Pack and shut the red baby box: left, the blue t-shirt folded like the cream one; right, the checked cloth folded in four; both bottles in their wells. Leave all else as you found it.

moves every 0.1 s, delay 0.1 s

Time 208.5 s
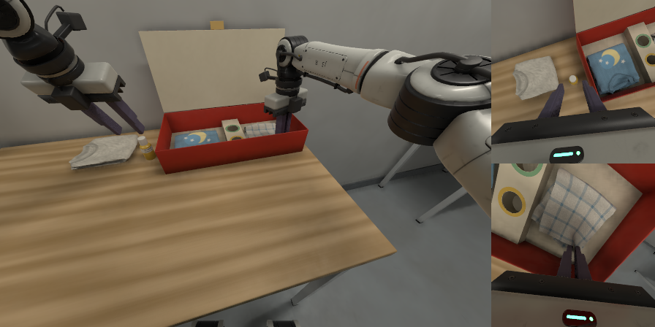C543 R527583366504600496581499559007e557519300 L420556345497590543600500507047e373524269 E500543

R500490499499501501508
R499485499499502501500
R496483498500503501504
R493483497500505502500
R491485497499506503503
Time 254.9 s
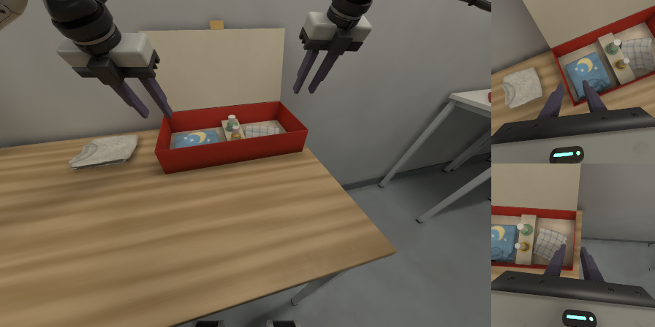C543 R538539377488589543598505517041e585497285 L437546345500590543600500500048e382521279 E500543

R488481509513499503503 L466501473
R485480509513499503500e504491492 L466502473499498501500
R481478509513499502503 L467502474499497501500
R477476509514499502500 L469502474499497500500
R475476509514499502503 L470503475499498500500
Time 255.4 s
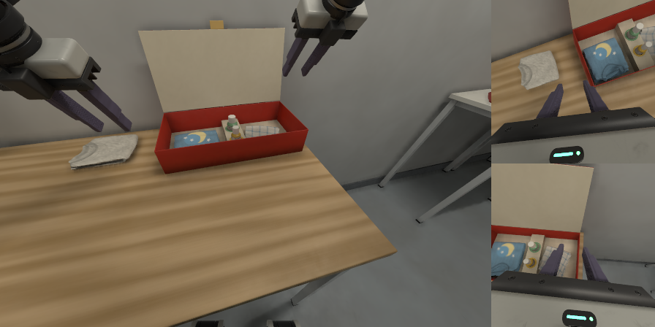C543 R529527382484575564598504520047e587492281 L419547331497590543600500506051e369525263 E500543

R473476509514499502500 L472503476499498500500
R471476509514499503503 L473503478
R470478509514499503500 L475504479499498500500
R471480510514499502503 L477503480499498500503
R472482510514499502500 L479503481
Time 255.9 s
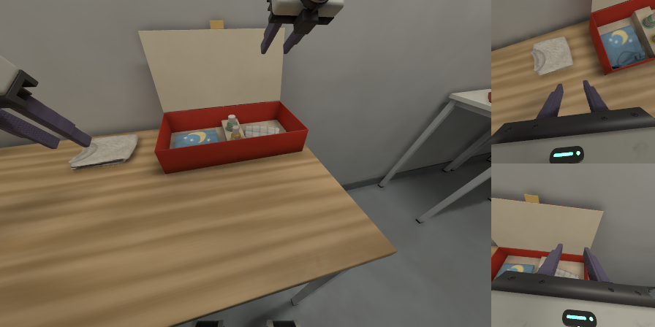C543 R513515387480555581597502523056e581488281 L404548318496591542600500509051e361529246 E500543

R474484510512500502500 L481503483500499500500
R475487510510500502500 L483503485500498500500
R475489510508500502503 L487502490
R476490509507500501500 L494501496
R476490509507499501500e480498503
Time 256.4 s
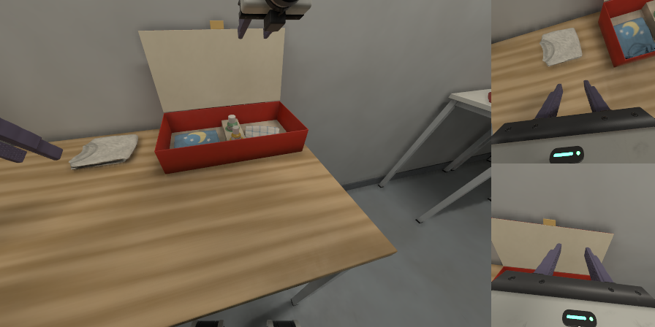C543 R499508393478539590597501523059e571487284 L396550312496590542599500511054e359531236 E500543

R477491509507499502500
R479491509507500502500
R480494509506500501500
R481495508506500501503
R482495507506500501500
